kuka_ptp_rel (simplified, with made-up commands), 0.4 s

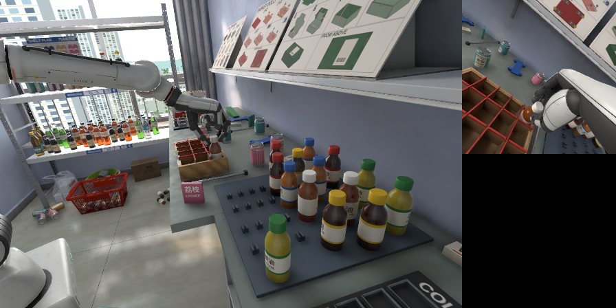R joints -1 2 102 -37 37 27, 702 -27 966, 21 -6 -98, 93 -30 22, 24, tips 21 41 176, 34 85 178, 9 86 178, -15 61 79, -31 60 72. Torso joints 305. Base. Camera 291 -667 1219, 55 74 -39, 78 -63 -8

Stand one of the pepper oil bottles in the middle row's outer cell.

PTP_REL {A1 0.73, A2 -0.79, A3 -3.12, A4 2.33, A5 3.79, A6 -5.24}
GRIP(42.2)
SET_thumb({thumb_x -0.2, thumb_y -6.4, thumb_z 0.1})
SET_index({index_x 0.1, index_y 11.7, index_z 0.1})
SET_middle({middle_x 0.0, middle_y 9.6, middle_z 0.0})
SET_ring({ring_x 0.1, ring_y -3.0, ring_z 8.1})
SET_little({little_x -0.2, little_y -2.1, little_z 6.1})
